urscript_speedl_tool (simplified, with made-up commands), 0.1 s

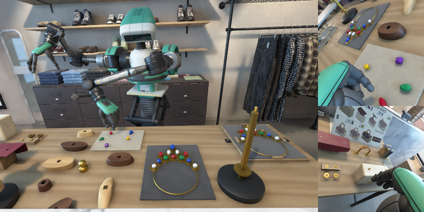R -614 110 844, 0 100 0, -61 0 -79, 96, tips 15 -12 123, 21 106 124, 4 106 125, -13 107 122, -28 104 102. L -253 374 662, 0 100 0, -85 0 53, 17, tips 14 -24 125, 15 -69 125, 7 -43 74, -9 -40 66, -21 -39 59. Base. Camera 421, -1 38 93, 100 3 0

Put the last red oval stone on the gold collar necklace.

right: speedl(in_tool([0.000, 0.000, 0.000, 0.00, 0.00, 0.00]), a=5)
right: rq_move(0)
right: set_thumb([0.000, 0.000, 0.000])
right: set_index([0.000, 0.000, 0.000])
right: set_middle([0.000, 0.000, 0.000])
right: set_ring([0.000, 0.000, 0.000])
right: set_little([0.000, 0.000, 0.000])
left: speedl(in_tool([0.006, 0.011, 0.034, 0.00, 0.00, 0.00]), a=5)
left: rq_move(211)
left: set_thumb([0.000, 0.000, 0.000])
left: set_index([0.000, 0.000, 0.000])
left: set_middle([0.000, 0.000, 0.000])
left: set_ring([0.000, 0.000, 0.000])
left: set_little([0.000, 0.000, 0.000])
set_base([0.000, 0.000, 0.00])
